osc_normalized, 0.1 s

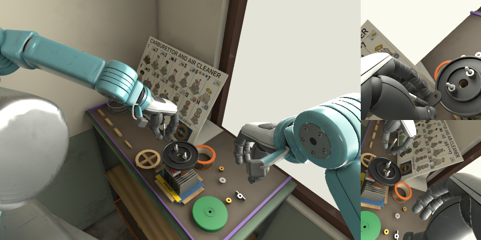R 400 -304 265, 0 0 -100, 84 54 0, 31, tips 15 24 124, 24 70 126, 6 71 125. L 495 -71 181, 0 -1 -100, -89 46 -1, 13, tips 15 -32 124, 24 -60 125, 6 -60 125. Base. Camera 82 -282 620, 71 28 -64, 40 -92 4

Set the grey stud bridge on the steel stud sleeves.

[0.000, 0.000, 0.000, 0.000, 0.000, 0.000, 0.52, -0.003, -0.008, 0.003, 0.000, 0.000, 0.000, 0.000, -0.007, 0.002, -0.032, -0.109, 0.016, -0.005, 0.000, -0.006, 0.99, 0.000, 0.000, 0.000, 0.000, 0.000, 0.000, 0.000, 0.000, 0.000, 0.000, 0.000, 0.000]
